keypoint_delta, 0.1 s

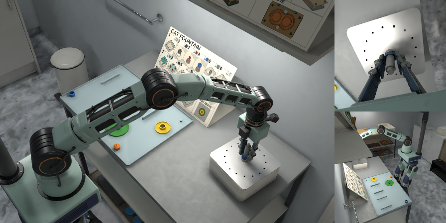R 291 1075 818, 0 100 0, 56 0 -83, 28. Base. Camera 1205, -1 72 69, 100 1 0

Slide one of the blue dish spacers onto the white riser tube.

R500500499493500511506501493 B500500500
